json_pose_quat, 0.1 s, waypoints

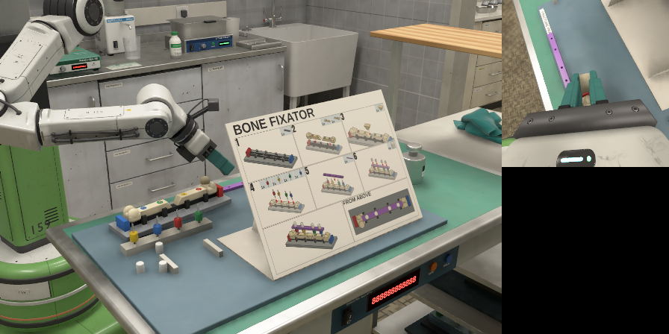R 712 116 104, 30 62 -73, 91 -42 1, 19. Base. Camera 1583 -734 599, -63 68 -38, 73 68 0
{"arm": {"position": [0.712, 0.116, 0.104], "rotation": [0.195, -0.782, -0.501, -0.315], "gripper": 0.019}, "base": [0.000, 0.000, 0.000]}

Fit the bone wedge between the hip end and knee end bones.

{"arm": {"position": [0.679, 0.004, 0.094], "rotation": [0.240, -0.702, -0.608, -0.282], "gripper": 0.000}}
